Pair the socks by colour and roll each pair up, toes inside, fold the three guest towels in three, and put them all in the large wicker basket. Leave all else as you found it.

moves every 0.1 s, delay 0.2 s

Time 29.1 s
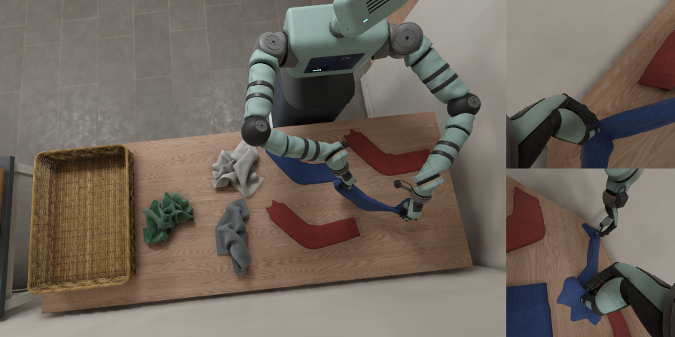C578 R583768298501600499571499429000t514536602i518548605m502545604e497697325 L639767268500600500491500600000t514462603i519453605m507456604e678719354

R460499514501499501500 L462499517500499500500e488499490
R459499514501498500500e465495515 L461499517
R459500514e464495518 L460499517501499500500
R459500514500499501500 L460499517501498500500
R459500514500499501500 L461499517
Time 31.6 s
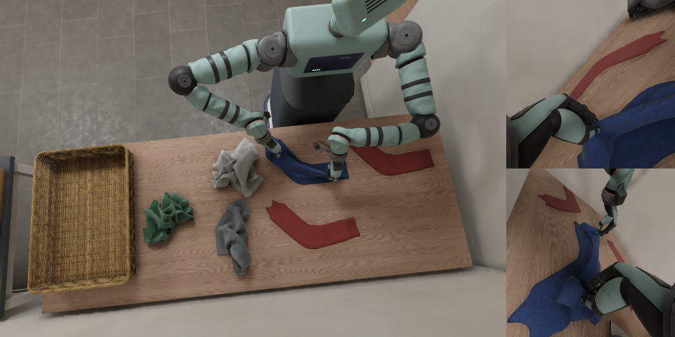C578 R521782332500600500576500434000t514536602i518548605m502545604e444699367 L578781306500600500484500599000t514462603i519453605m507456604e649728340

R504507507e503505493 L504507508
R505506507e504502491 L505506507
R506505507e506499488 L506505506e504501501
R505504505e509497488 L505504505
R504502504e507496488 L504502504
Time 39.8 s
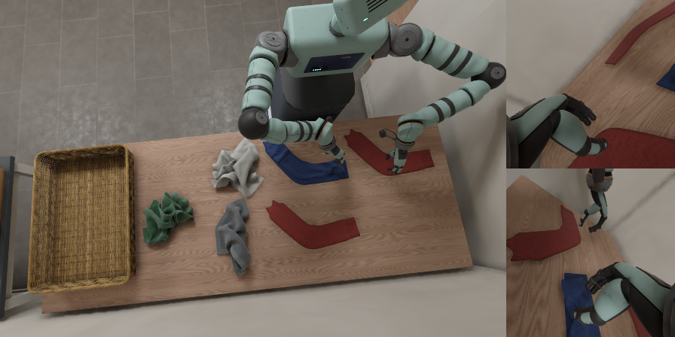C578 R585774325500600501580501439034t513516605i518562606m503563605e507690326 L642774316499600500486500599032t513483604i518439605m503438605e699709384

R541504525500501500500t500501500e548507502 L539504508
R538504525m500499500e545511505 L537504507500501499500
R532505523500501499500e537510506 L531505506500501499500
R526505520 L525506505500501500500
R517506515500501499500 L518506504
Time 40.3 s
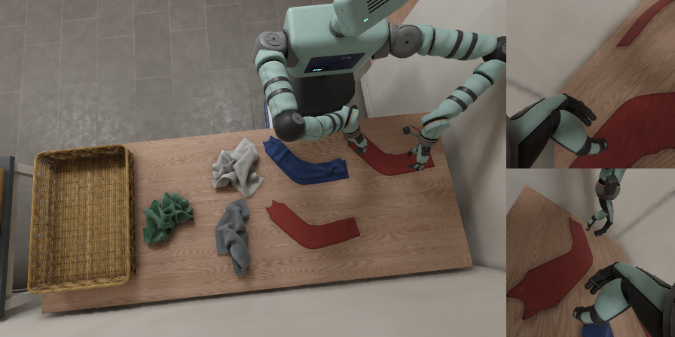C578 R608777338499600500578501438032t513517605i518561606m503562605e532694328 L665777320499600500488500599032t513483604i518438605m503438605e702702399

R509507509 L511506503
R504508505500501499500 L505508502
R500510503500502500500 L502511502
R499513502500502500500 L501513501
R499514501 L500514501
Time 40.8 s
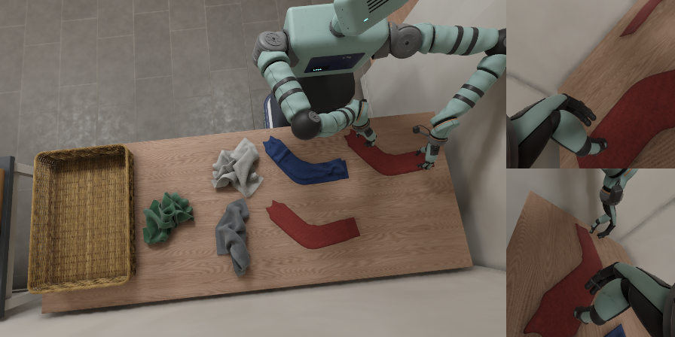C578 R615781343500600501577500436032t513517605i518561606m503561605e540699329 L672782321499600500488499599032t513483604i518438605m503438605e703702401

R499512501499501500500 L499512501
R499509502 L499507501
R499504501500501499500 L499503501
hold
R499498501500500500500
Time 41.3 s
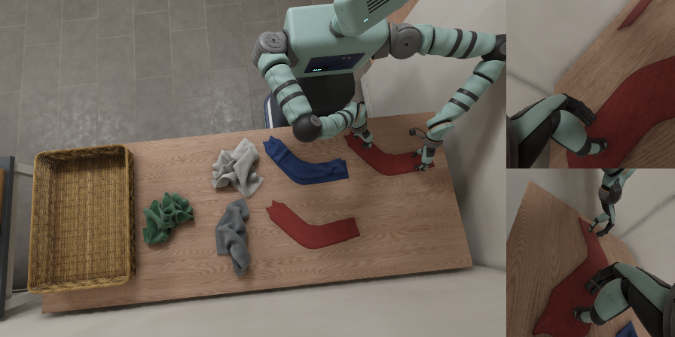C578 R615788344500600500575500434032t513517605i518561606m503561605e541705329 L673789321499600500488499599032t513483604i518438605m503438605e703706399

R499498501 L499498501
hold
hold
R498499500 L498498501
R497499500
L498498500
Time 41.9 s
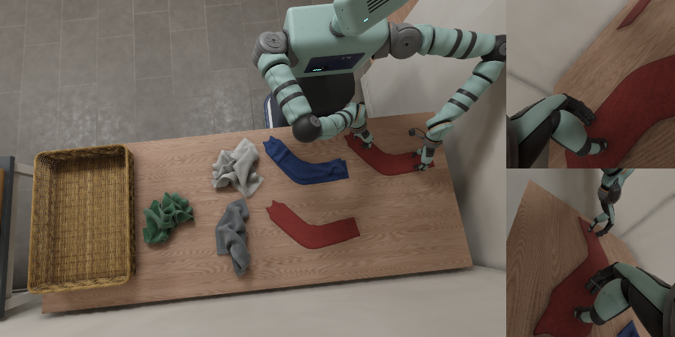C578 R615788344500600500575500434032t513517605i518561606m503561605e541705329 L673789321499600500488499599032t513483604i518438605m503438605e703706399

R498498501
L499498501
hold
R499500501 L499500501
R499503501 L499502501
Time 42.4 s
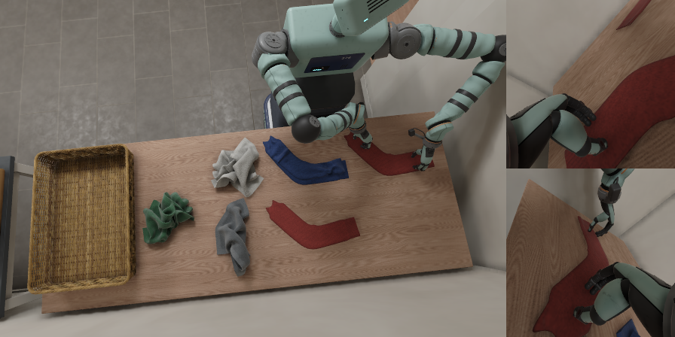C578 R615788344500600500575500434032t513517605i518561606m503561605e541705329 L672789321499600500488500599032t513483604i518438605m503438605e703706399

R499505501 L499503501
R499505501
R499504501 L499500501
R499502501
R499501501 L499500501
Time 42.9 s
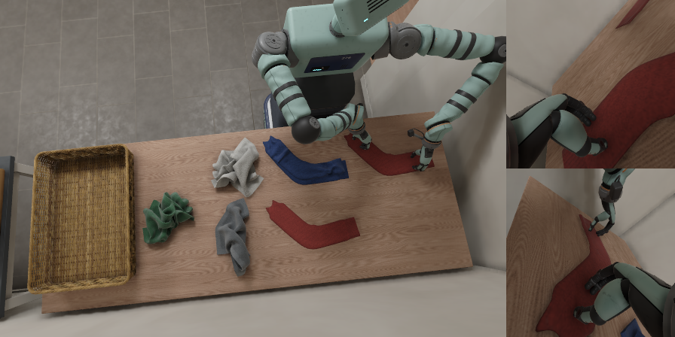C578 R615791344500600500575500434032t513517605i518561606m503561605e541708329 L672791321499600500488500599032t513483604i518438605m503438605e703707399

hold
hold
L499499501
Rt500502500i500498500m500499500 L499500501t500497500i500502500m500501500
R499499501t500510498i500493498m500497499 Lt501488498i500508499m500504499
Rt501518496i499488497m500494498 Lt502480495i500513497m500507498
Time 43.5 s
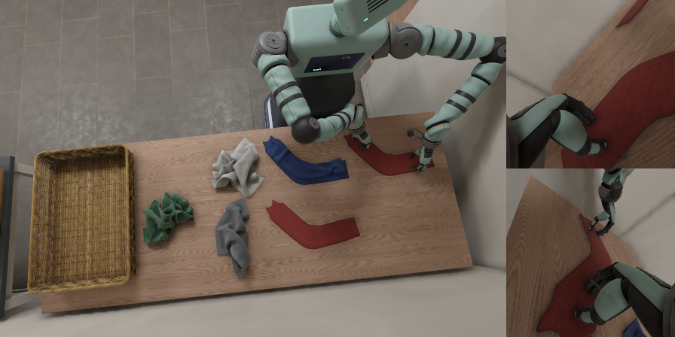C578 R615792344500600500575500434032t513517605i518561606m503561605e541708329 L672791321499600500488500599032t513483604i518438605m503438605e703708398

R499500501t501518495i499487497m500493498 L499500501t502479494i500514497m500508498
Rt501510498i500493499 Lt501489497i500507498
Rt500500501i500499500m500498500 Lt499500500i500501500m500502500
R499499501t499496502i500502501m500499501 Lt499506503i500498501m500501501
Rt499495502i500502501 L499499501t499507503i500497502m500500502
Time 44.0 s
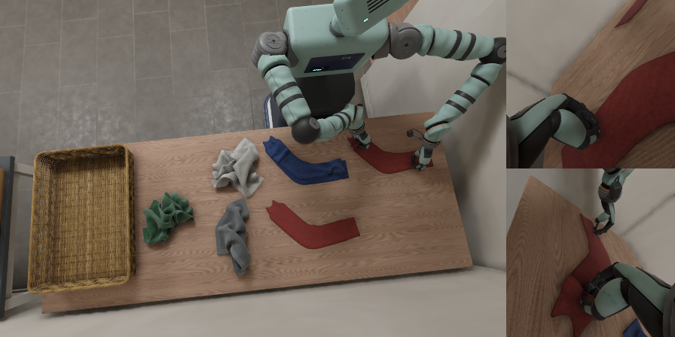C578 R615792344500600500575500434005t514534601i517549603m504554603e541708329 L672792321499600500488500599001t515463600i518452603m503447603e703708398

R499500501t500496501 Lt499506502
Rt500496501 L499500501t499504502i500498501
Ri500502501
Rt500497501m500500501 Lt500503501
Rt500497501 Li500498501
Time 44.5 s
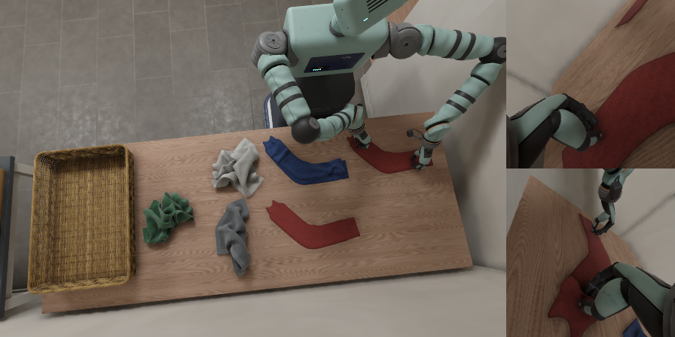C578 R615792344500600500575500434012t513528603i517551604m504554605e541708329 L672792321499600500488500599009t513470603i518449604m503448604e703708398

Rt500495501i500504501m500501501 L499500501t500505501i500496501m500498501
Rt500494501i500506501m500503501 Lt500507501i500494501m500496501
Rt500494501i501507501m500504501 Lt500508501i500493501m500495501
Rt500494501 Lt500508501m500494501
Ri501505501m500504501 Lt499508501i500494501m500494501
Rt500495501i500505501 Lt499507501i501494501
Lt499507501i501494501m500495501
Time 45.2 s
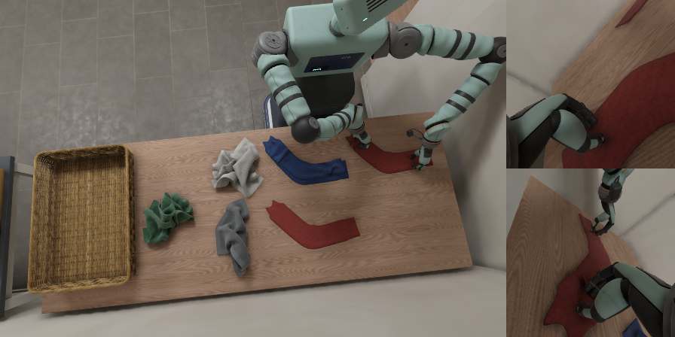C578 R615792344500600500575500434021t513523604i518556605m504556605e541708329 L672792322499600500488500599019t513476604i517445605m503444605e703708398

R499500500t500501500i500501500m500501500 Lt500499500i500499500m500499500
Rt500508498i500496499m500498499 L499500500t500493499i500503500m500502500
Rt501515496i500491498m500495499 Lt501487497i500507498m500504499
Rt501519494i499488497m500493498 Lt502482495i500511497m500506499
R499500501t502522491i499486495m500492497 Lt502479491i499514495m500508497
Rt502520491i499487495m500492498 Lt502485493m500506498
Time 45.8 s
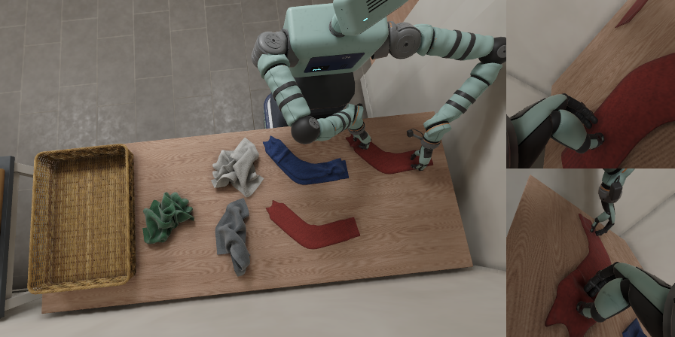C578 R615792344500600500575500434010t513530602i518552604m504555604e541708329 L672792321499600500488500599011t513470603i518448604m504445604e703708398

Rt502514494i500489496 Lt501492497i499507498m500503500
R499500501t502511495i500491497m500496499 Lt501496499i500505499m500500501
Rt501507497i500493498m500497499 L500499501t500499500i500503499
Rt500503499i500496499m500498500 L500500501t500501501i500502500m500499501
Rt500500501i500498500m500499501 Lt500503501i500501500
Rt500498501i501499500 L499500501t500504502i500500501m500498501
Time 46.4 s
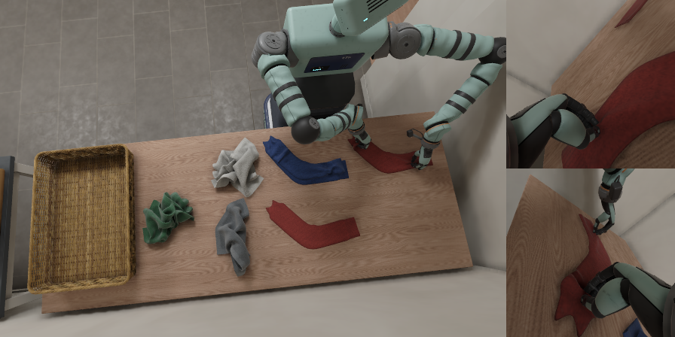C578 R615792344500600500575500434002t513535602i517549604m503550604e541708329 L672792321499600500488500599001t513465602i517452604m503450604e703708398

Li500499501
Rt500499501i500500501 Lt500504502i500498501
Rt500503500i500498500m500499500
Rt501510496i500493498m500497499 Lt500495498i500503499m500501500
Rt501514494i500490496m500495498 L499500501t501487495i500508497m500504499
R499500501t501511495i499492497 Lt501486495i500509497m500505499
Rt502517492i499488495m500493498 Lt502481491i499513495m500506498
Rt503522489i499485493m501492497 Lt503476487i499517492m500507497
Rt504527485i499481491m501490496 Lt504473484i499520490m501508496
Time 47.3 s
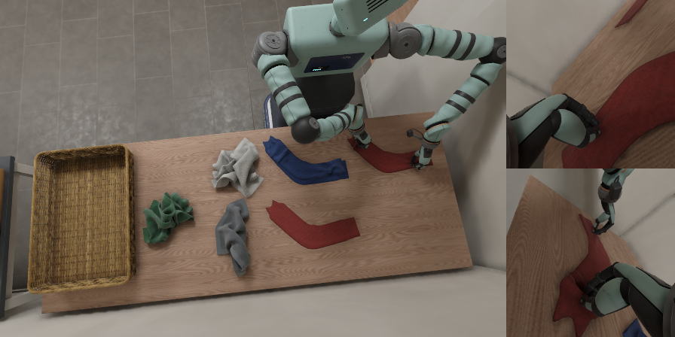C578 R615792344500600500575500434001t514535603i518548604m503549604e541708329 L672792321499600500488500599000t513464602i518453604m503452604e703708398

Rt504529483i498480490m501490495 Lt505472483
Rm500489495 Li499521490m501507497
R499501501t503529482i498479489 Li499521489
L499500500t504471482m500508496
Rm501489495 Li498521489
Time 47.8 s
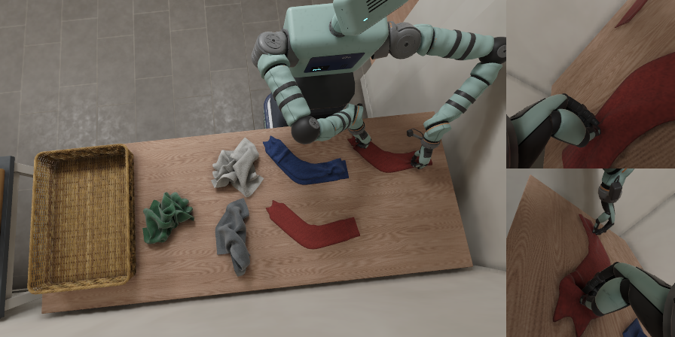C578 R615792344500600500575500434000t513535603i517548604m503548604e541708329 L672792322499600500488500599000t514464603i518453604m505455603e703708398

Rt504529482
Li498522489m499508496
hold
R499501500
Lt504470482m500508496
Li498522488
hold
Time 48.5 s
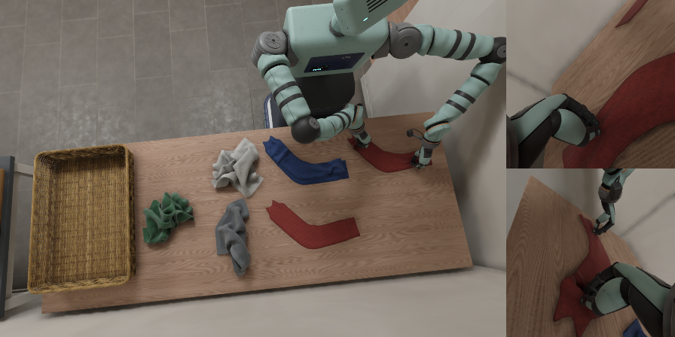C578 R615792344500600500575500434000t513535603i517548604m504548604e541708329 L672792321499600500488500599000t512462602i518455604m503456603e703708398

Lt506470482
Lt506471482
hold
R499496500 L499495501m502509496
R499490500 L499489501t506471482
R499482500t504530482 L498481500500500499500
R499474499i499478489m500488494 L496474500m500510494
R499473498 L495474500i499513493
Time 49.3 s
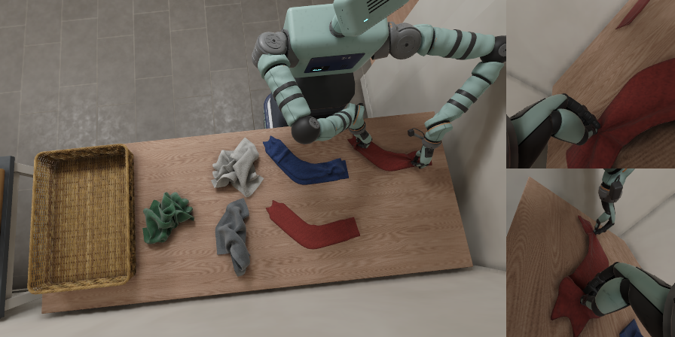C578 R615788343500600500575500434000t513535603i517548604m504548605e540705329 L672788321500600501488499599000t511457601i517463601m505455604e703705399

R499478497 L495477499t506477485i499511494
R499486497i498477488m502491496 L495485498
R499494498 Li499511493m502510495
R499498500t504528482
Lm502510495
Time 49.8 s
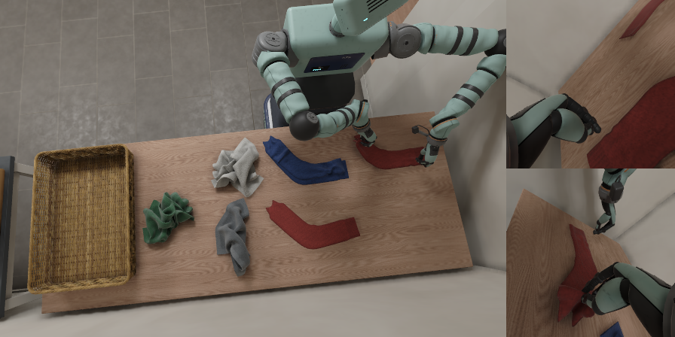C578 R615779342500600500575500434000t513538602i518548605m502544603e538698329 L670779320500600500488500599000t511454599i517465601m502455604e702701401

Lt504484490i500508496m501508496
Lt502491495i501504500m501506498
Lt501494496i502501501m501504499
L498498501t501498498i502499502m501503499
L498498502t499508501i500495502m500499500
L497499504t498516503i501487504m500494501
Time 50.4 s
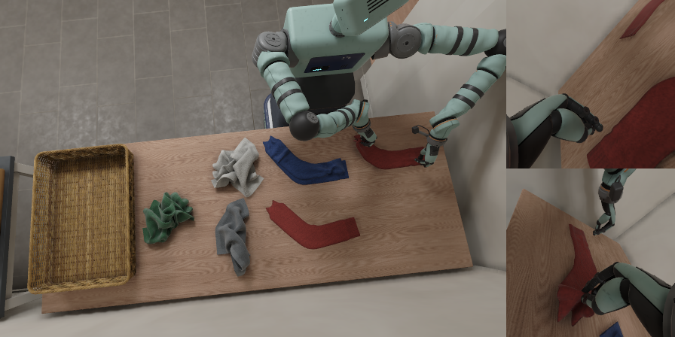C578 R615779342500600500575500434000t514538602i519548605m503544604e538698329 L670779320500600500488499599000t512455600i520463603m503455604e702701401

L497500505500501500500t498512503i501491503m500498501
L497500504t498516503i502488503m500493501
L497500504t500508502i500496501m500497501
L497501504t501510501i499492500m500492500
L497502504t501503501i499497499m500498500
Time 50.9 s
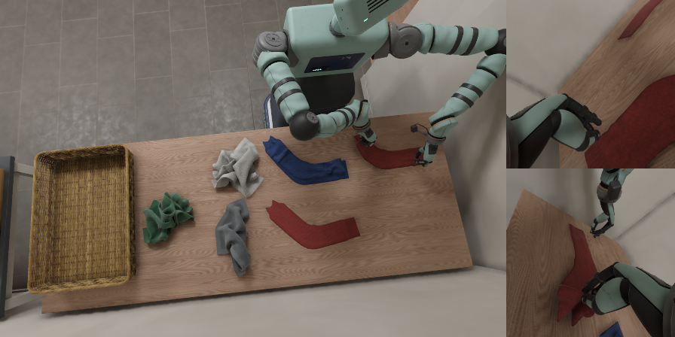C578 R615779342500600500575500434000t514538602i519548605m503544604e538698329 L669779322500600501489499599008t510471603i521450607m503450605e703701401

L497502504499501500500t501507501i498493499m500494500
L497502504t501501501i498498499m500499500
L497503504t501506501i498493500m500493500
L497503504t501501501i499498500m500499500
L497503504t501507500i499493499m501493500
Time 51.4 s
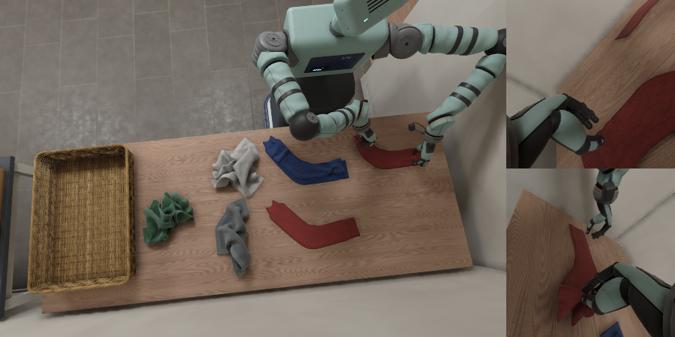C578 R615779342500600500575500434000t514538602i519548605m503544604e538698329 L668781324500600500490500599021t511477604i519444606m503444605e703702402

L497504504t501501500i499499499m501500500
L498505503t501506500i499494499m500494500
L498506503t501501500i500499500m500499500
L497507503t500507500i500493500m500493500
L497509504t500502500i500499500m500499500
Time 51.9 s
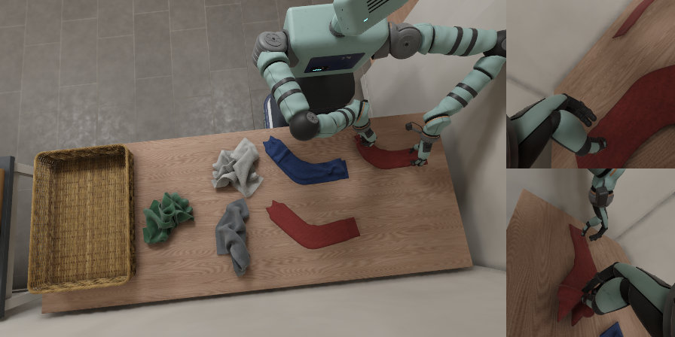C578 R615779342500600500575500434000t514538602i519548605m503544604e538698329 L667785325500600500490500599033t513483604i518438605m503438606e703704401

L498509503t500506500i500494500m500494500
L499506502
L499502502t500504500
hold
L498499501
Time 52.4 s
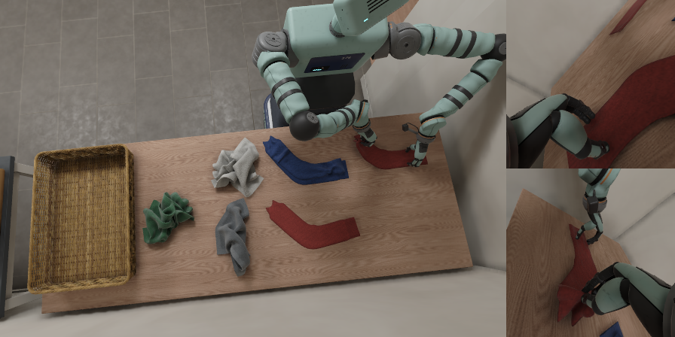C578 R615779342500600500575500434000t514538602i519548605m503544604e538698329 L667789326500600500490500599044t513489604i518432605m503432606e703706400

hold
hold
L499501501
L499503501
L499504501
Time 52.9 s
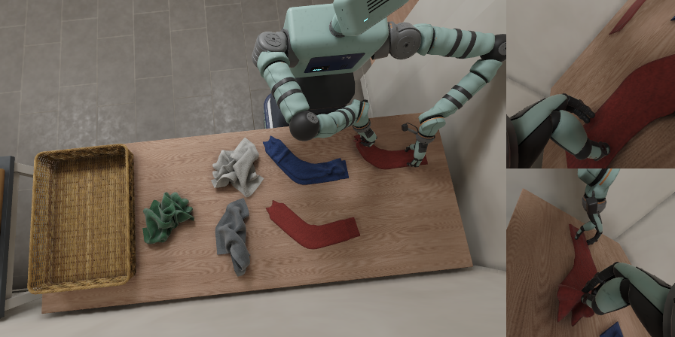C578 R615779342500600500575500434000t514538602i519548605m503544604e538698329 L667790326500600500490500599046t512490604i518431605m503431606e703707400

L499504501
hold
L500500501
hold
L499499501
hold
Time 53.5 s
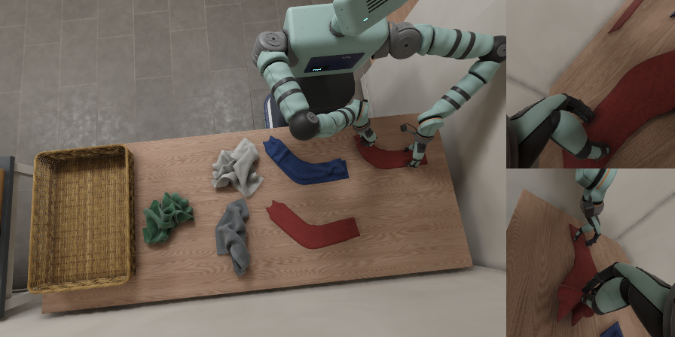C578 R615779342500600500575500434000t514538602i519548605m503544604e538698329 L666791326500600500490500599046t512490604i518431605m504432605e703708400

Lt500498500i500502500m500502500
Lt501493500i500504500
Lt501488498i500507499m500504499
Lt501485498i500509499m500505499
Lt501487498i500508499m500505499
Lt500494500m500504500
L499499501t500499500i500502500m500503500
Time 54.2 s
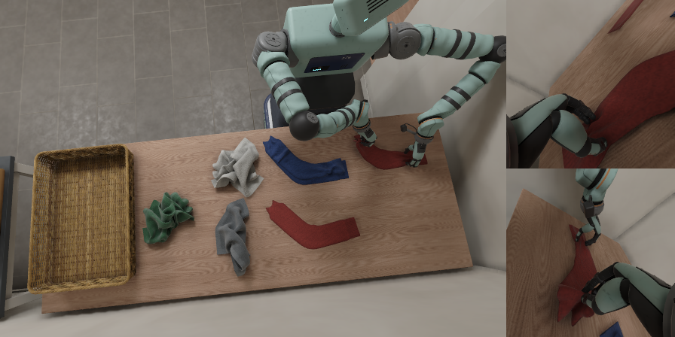C578 R615779342500600500575500434000t514538602i519548605m503544604e538698329 L666792326500600500490500599028t513478603i518439605m504436604e703708400

Lt499503501i500500501
Lt499507501i500497501m500499501
Lt499509501i500496501
L500500500i500495500
L500500500t500506500i500495500
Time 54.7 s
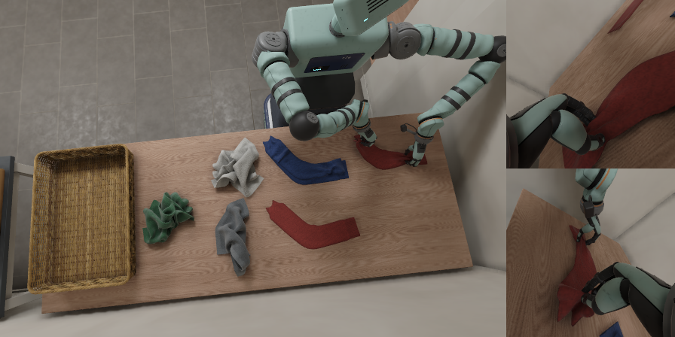C578 R615779342500600500575500434000t514538602i519548605m503544604e538698329 L666792326500600500490500599027t513479604i518441605m504438605e703708400

Lt500502501i500498501m500500501
Li500499501
L499499501t500496500i500502500
Lt501489498i500506499m500503499
Lt501484496i500510497m500506498
L499500501t501483495i500511497m500507498
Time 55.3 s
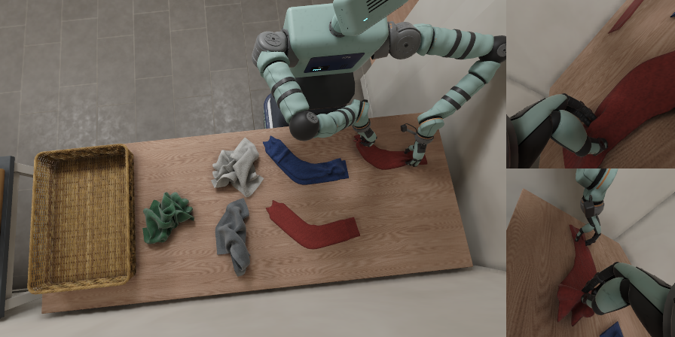C578 R615779342500600500575500434000t514538602i519548605m503544604e538698329 L667791326500600500490500599031t513482605i518439606m504439605e703708400

Lt501486496i500509498m500506499
R499498501 Lt501490497i500507498m500504499
L499499501t500495500i500504500m500503500
Lt500499500i500502500
L499500501t499502502i500500501m500501501
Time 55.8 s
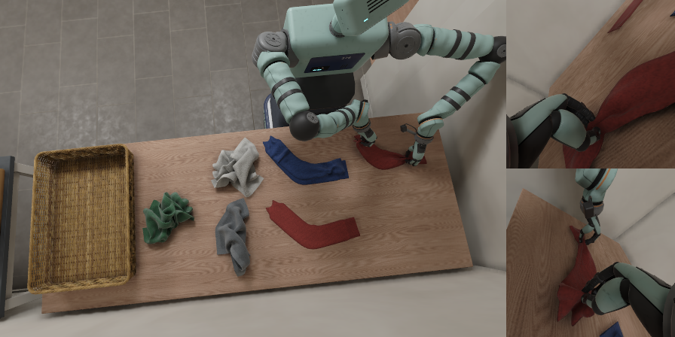C578 R615779342500600500575500434000t514538602i519548605m503544604e538698329 L667792326500600500490500599005t514465601i518449603m504446603e703708400

Lt499503502
Lt499504502i500499501
hold
Lt500503501
L499500501t500504501i500498501m500500501
Lt500506501i500497501m500499501
Lt499507501i500496501m500498501
L499500501t499507501i500496501
Lt499506501i500496501m500497501
L500499501t500502500i500498500m500499500
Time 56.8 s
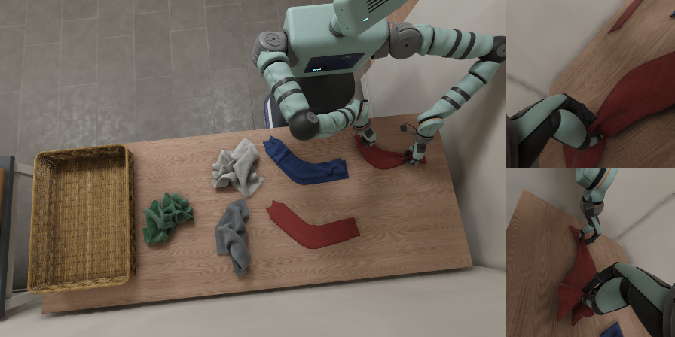C578 R615779342500600500575500434000t514538602i519548605m503544604e538698329 L666792326500600500490500599013t513473604i518448605m504447605e703708400

Lt500501501i500499501m500500501
Lt500497500i500502500m500501500
L499500501t501491498i500505499m500503499
L499500501t501484495i500510497m500505498
Lt502481493i499512496m500507498
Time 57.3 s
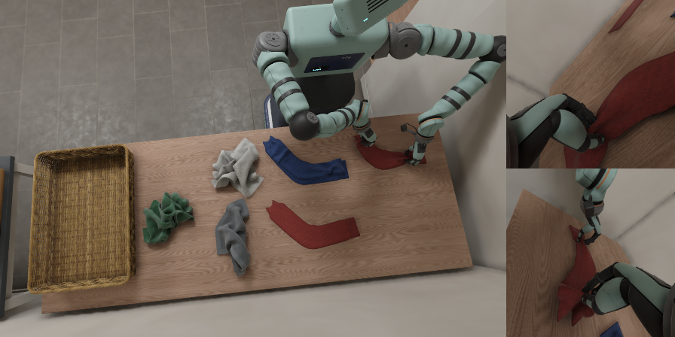C578 R615779342500600500575500434000t514538602i519548605m503544604e538698329 L667792326500600500490500599014t513474604i518448605m504447605e703708400

hold
Lt501487495i499509497
Lm500504499
Lt501486494i500510496
Li500511496m500505498
hold
L499500501t501486494
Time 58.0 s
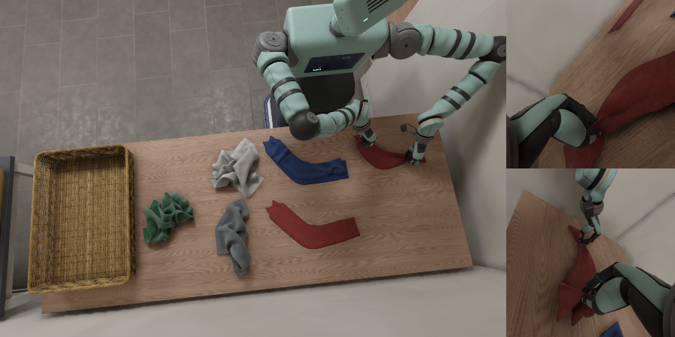C578 R615779342500600500575500434000t514538602i519548605m503544604e538698329 L667792326500600500490500599002t514466603i517452605m503451604e703708400

Lt501485494
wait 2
R499498500 L499495500
R499497500 L499489500
R498496500 L499483498i500512495m501505498
R497495499 L499479497500500499500
R496495498 L499479495
R496495497 L499480493
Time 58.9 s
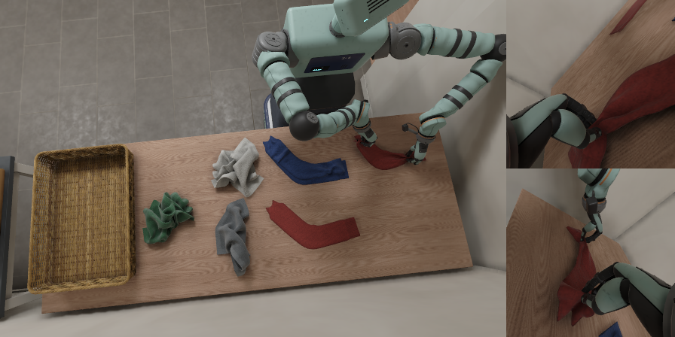C578 R615778341500600500575500434000t514538602i519548605m503544604e537697329 L667787325500600500490500599002t514466603i518451605m504452604e703705401

R495495496 L498483492
R494494494 L497486491
R491494491 L494488488
R488493487 L490488485499500500500
R485493483500499500500 L486488481497500501500
